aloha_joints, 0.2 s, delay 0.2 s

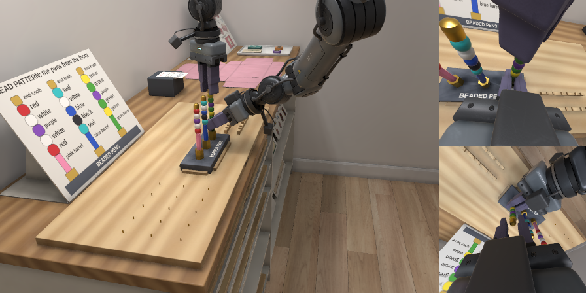R joints 77 14 -127 102 -52 -20 -56, 323 -74 187, 0 0 -100, -78 63 0, 24. L joints -8 -7 -63 55 51 -3 20, 322 -75 86, 84 -13 -52, -15 -99 0, 10. Torso joints 745. Base. Camera 65 935 502, 21 -88 -42, -98 -21 -4
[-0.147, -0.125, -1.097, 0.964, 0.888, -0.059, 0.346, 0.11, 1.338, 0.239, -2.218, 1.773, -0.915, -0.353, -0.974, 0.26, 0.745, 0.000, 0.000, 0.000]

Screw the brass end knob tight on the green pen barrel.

[-0.147, -0.125, -1.097, 0.964, 0.886, -0.060, 0.347, 0.00, 1.339, 0.238, -2.223, 1.775, -0.910, -0.356, -1.818, 0.26, 0.746, 0.000, 0.000, 0.000]
